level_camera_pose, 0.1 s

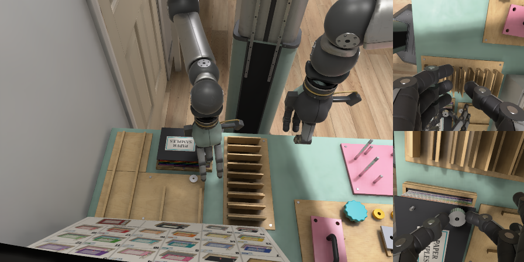R 15 718 433, 0 100 0, 18 0 -98, 19, tips 0 -21 144, 23 78 145, 0 16 146, -23 79 145. L 231 567 392, 0 100 -1, -6 -1 -100, 15, tips 0 17 145, 23 -16 147, 0 -15 147, -23 -16 147. Base. Camera 783, -1 82 58, 100 2 0
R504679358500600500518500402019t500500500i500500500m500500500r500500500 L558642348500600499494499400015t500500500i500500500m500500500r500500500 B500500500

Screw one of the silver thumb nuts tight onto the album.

R504680358500600500472500404005t500507498i500499500m500487495r500499500
